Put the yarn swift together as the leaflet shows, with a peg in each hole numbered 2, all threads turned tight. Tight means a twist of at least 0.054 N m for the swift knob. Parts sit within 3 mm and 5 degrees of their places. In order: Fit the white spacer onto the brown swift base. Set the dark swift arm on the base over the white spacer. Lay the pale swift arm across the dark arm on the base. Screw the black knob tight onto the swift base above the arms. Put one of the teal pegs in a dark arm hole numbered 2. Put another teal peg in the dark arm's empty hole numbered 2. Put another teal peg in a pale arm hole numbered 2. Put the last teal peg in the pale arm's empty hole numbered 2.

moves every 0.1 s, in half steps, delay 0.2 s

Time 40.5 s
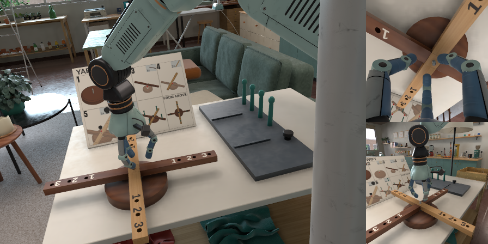C527 R458606407508600502403508479043t500470647i526515646m475515646e515496368

R573486528498494501500
R587492531498492501500
R595496534500488500500
R598498537500484500500
R598498537498482501500
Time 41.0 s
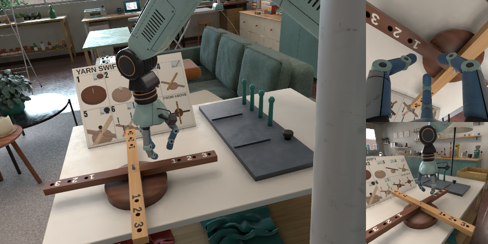C527 R481603415507600502404507471043t500470647i526515646m475515646e527486372

R601498538498480501500
R601500538499480503500
R600500536499482503500
R600500536498482501500
R600500536500482500500
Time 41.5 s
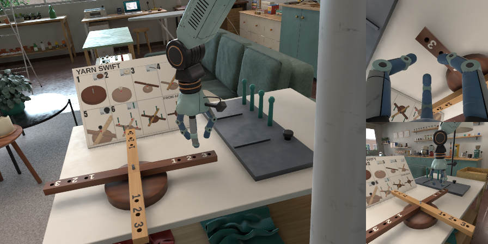C527 R509603425504600501411504454043t500470647i526515646m475515646e542479376

R600500536500482500500
R598498537498482501500
R599498539498480501500
R601502538500480500500
R600504536500482500500
